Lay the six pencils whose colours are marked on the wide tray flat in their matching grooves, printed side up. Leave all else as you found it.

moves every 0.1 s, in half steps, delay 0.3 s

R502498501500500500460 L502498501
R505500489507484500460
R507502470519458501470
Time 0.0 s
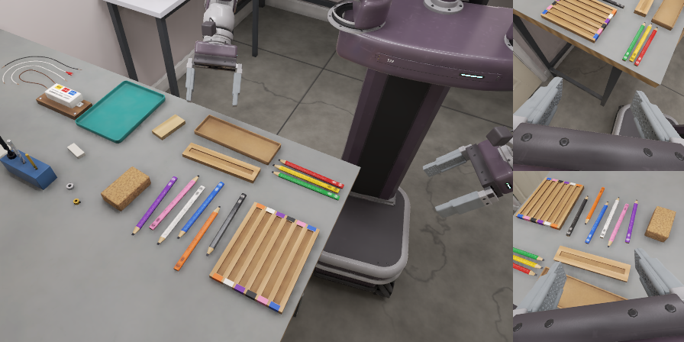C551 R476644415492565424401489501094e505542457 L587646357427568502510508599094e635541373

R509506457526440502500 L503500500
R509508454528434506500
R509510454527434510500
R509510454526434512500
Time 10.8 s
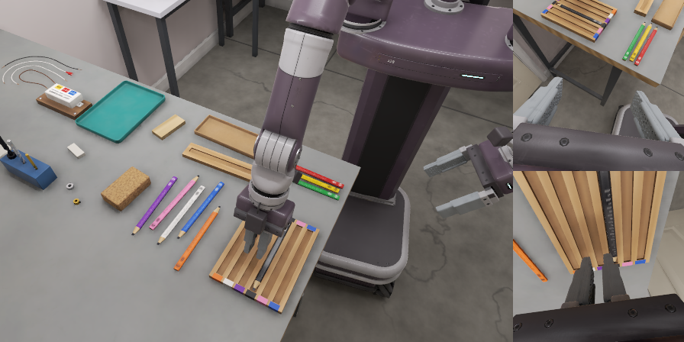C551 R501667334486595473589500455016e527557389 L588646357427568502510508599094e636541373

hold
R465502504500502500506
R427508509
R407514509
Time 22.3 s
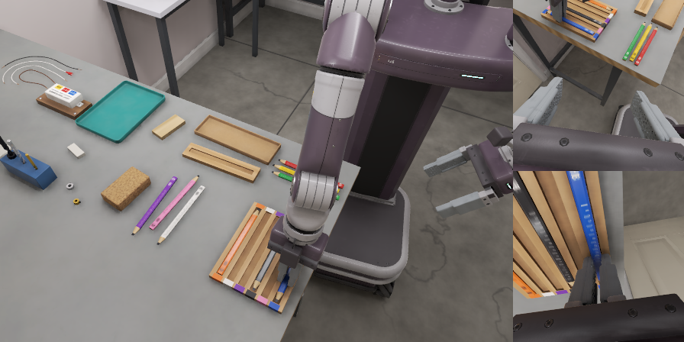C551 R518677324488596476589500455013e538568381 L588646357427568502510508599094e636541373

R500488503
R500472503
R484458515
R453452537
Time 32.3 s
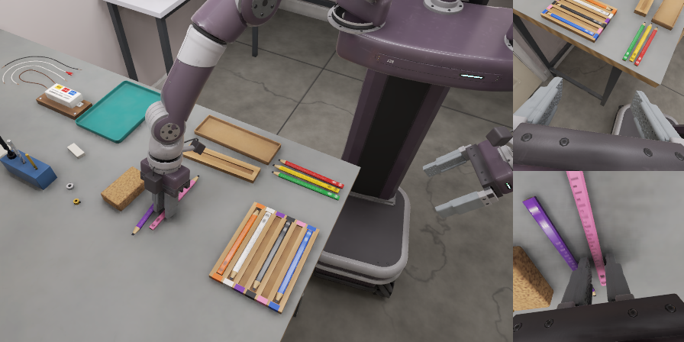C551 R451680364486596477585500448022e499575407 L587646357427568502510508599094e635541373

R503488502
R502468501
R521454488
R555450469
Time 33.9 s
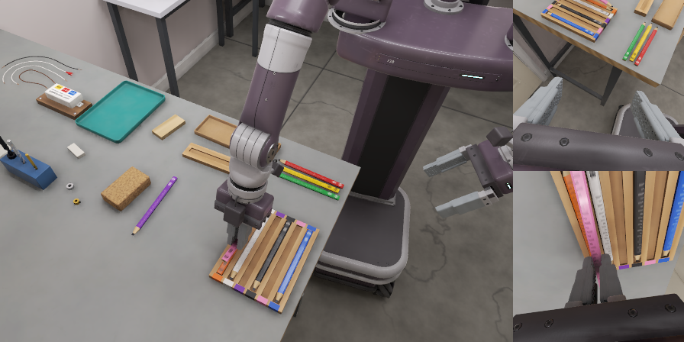C551 R496667336487596476588501453011e525559390 L587646357427568502510508599094e635541373

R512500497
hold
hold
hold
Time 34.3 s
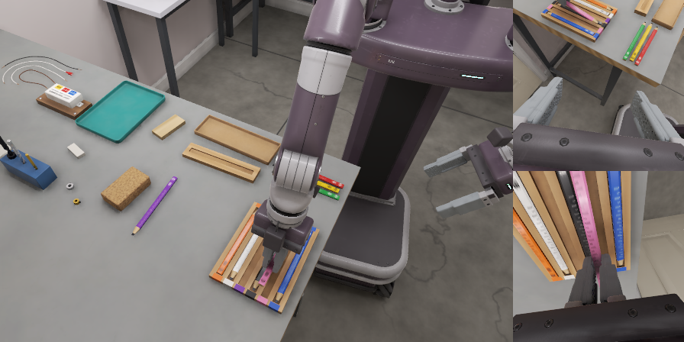C551 R511670327487596476589500455011e534562384 L588646357427568502510508599094e635541373

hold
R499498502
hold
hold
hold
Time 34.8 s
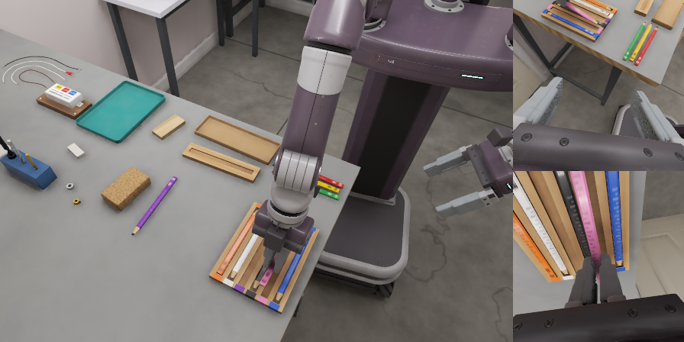C551 R511670327488596476589500455011e534562384 L588646357427568502510508599094e636541373

R506508499508500496500
R510516497516500492500
R510520497520500490500
R507520498520500490500
R503522500
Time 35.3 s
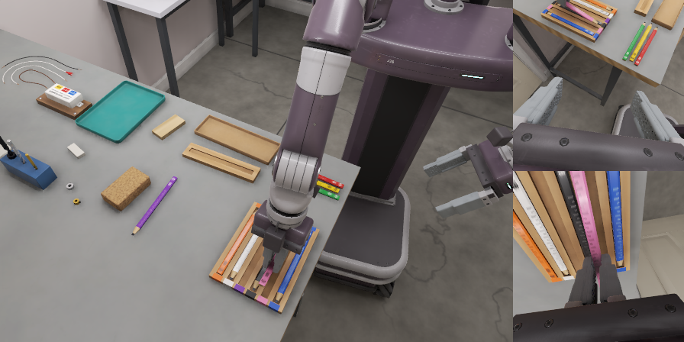C551 R511670327489597478589500455011e533563384 L588646357427568502510508599094e635541373

R502520501504500498500
R500514503
R502508501
R500504500
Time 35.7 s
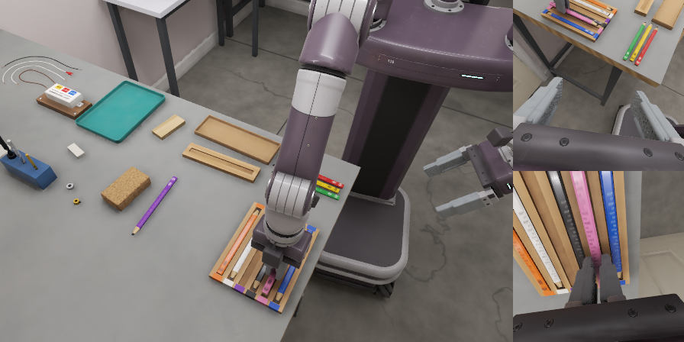C551 R513675326495599491589500455011e533571380 L587646357427568502510508599094e635541373

R500502500
hold
hold
R500500503500500500510
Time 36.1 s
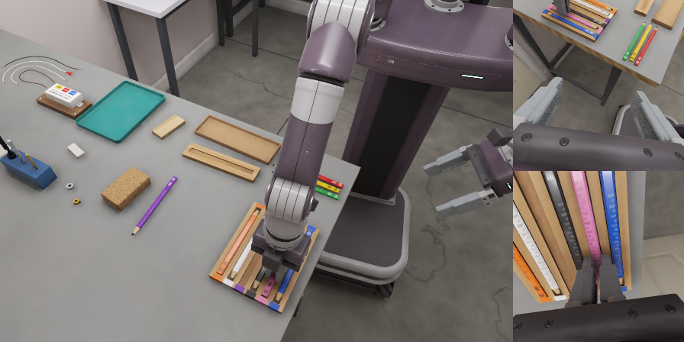C551 R513678326495599491589500455011e532573380 L588646357427568502510508599094e636541373

R500500503500500500505
hold
hold
R500490503
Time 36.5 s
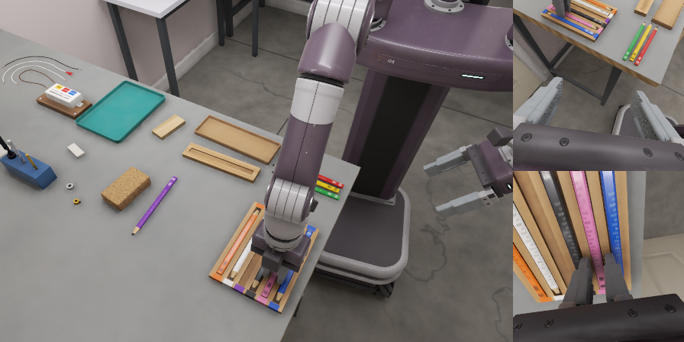C551 R512678326495599491589500455017e532573380 L588646357427568502510508599094e635541373

R500474503
R483458513499500502500
R454452536495498504500
R428458554492498504500
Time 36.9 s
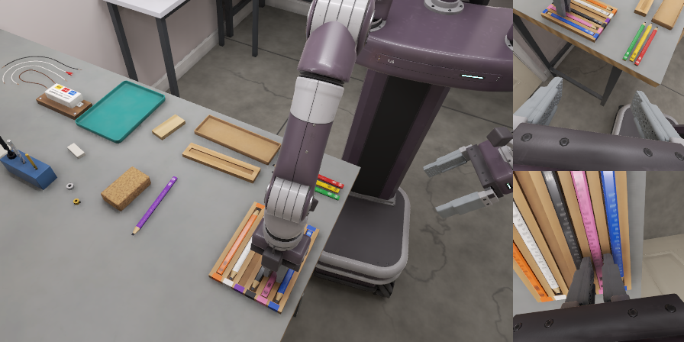C551 R512677326495599491589500455016e532573380 L588646357427568502510508599094e635541373

R416470565489498505500
R413482565492498504500
R413488565492498504500
R412492567492498504500
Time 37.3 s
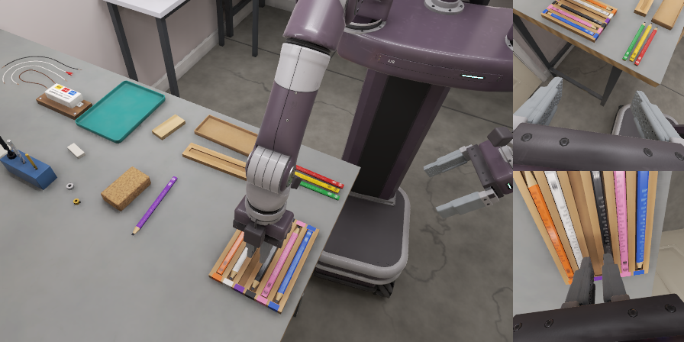C551 R502668334493599486590500456016e528563385 L588646357427568502510508599094e636541373

R413496568491498506500
R414500566491498506500
R412502567491498506500
R432504552495498504500
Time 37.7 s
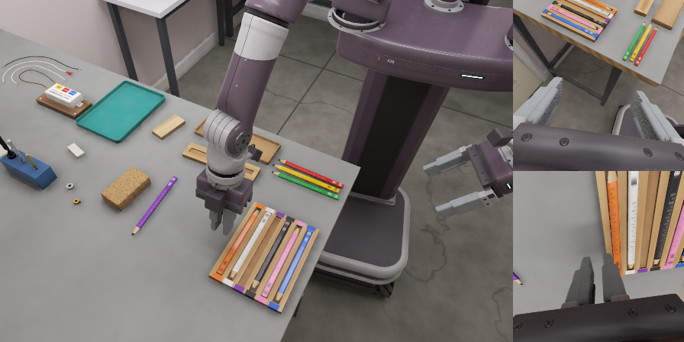C551 R483666347491597479591499458016e517558395 L587646357427568502510508599094e636541373

R467502528
R494498508
hold
hold
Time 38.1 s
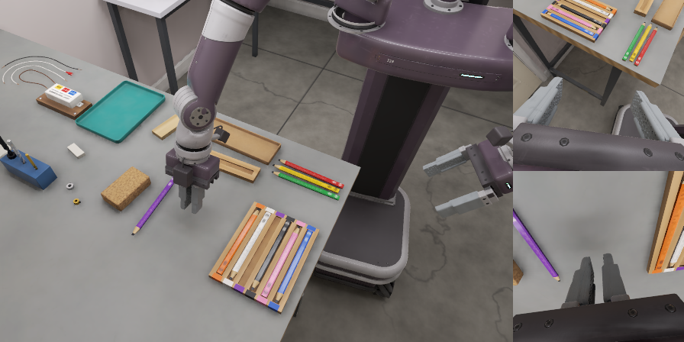C551 R467667359489596474591499459016e508559404 L587646357427568502510508599094e636541373

hold
hold
hold
R504498501
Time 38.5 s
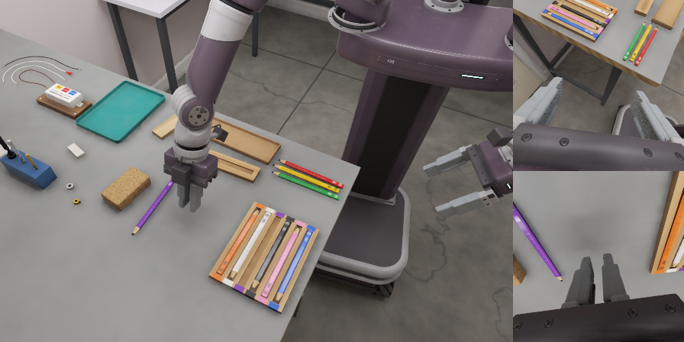C551 R467667359489596474591500459016e507559405 L587646357427568502510508599094e635541373

hold
hold
hold
R466502502499500502506
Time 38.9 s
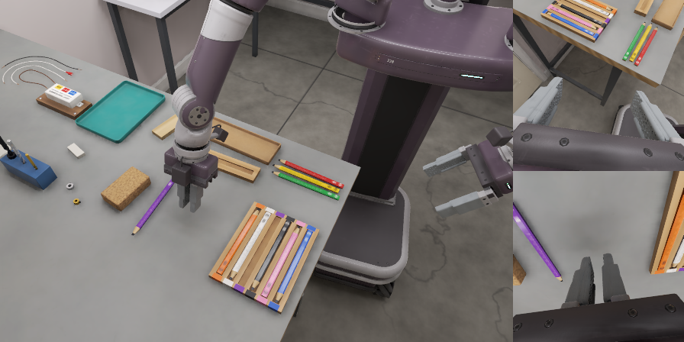C551 R468667359489596474591500459016e507559405 L587646357427568502510508599094e635541373

R428506504
R409512506500500500500
R412516505
R418526504
